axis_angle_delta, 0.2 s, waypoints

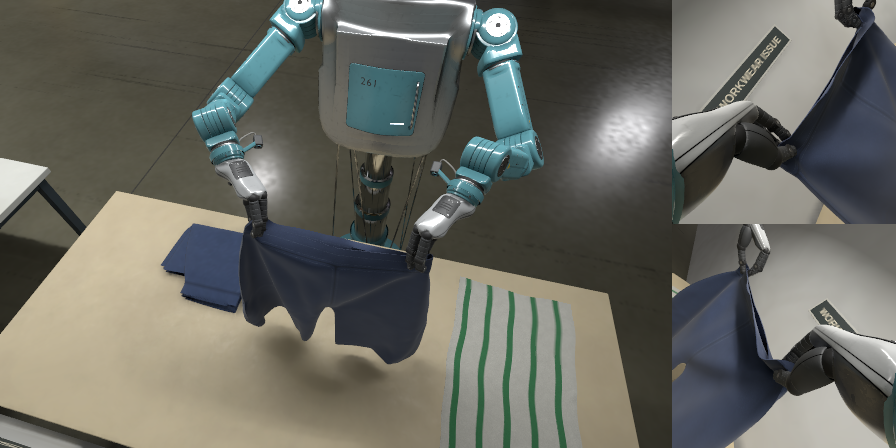R 619 -175 1346, 44 15 -89, 58 71 40, 0, tips 16 45 121, 16 58 125, 4 57 124. L 624 147 1347, 43 -8 -90, -77 49 -41, 0, tips 19 -44 122, 23 -57 126, 4 -49 123. Base. Camera 1018 78 1951, -59 -13 -80, -23 97 1

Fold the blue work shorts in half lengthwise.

right position: 3.2 0.0 0.0; rotation: 0.14 -0.89 -0.44 2.3; thumb: 0.2 2.1 -1.1; index: 0.3 -2.0 -0.9; middle: 0.0 -0.9 -0.4
left position: 3.2 0.1 -0.1; rotation: 0.22 -0.35 -0.91 6.0; thumb: 0.1 -2.4 -1.2; index: -0.3 2.3 -1.1; middle: 0.1 0.6 -0.3
base: 0.0 0.0 0.0
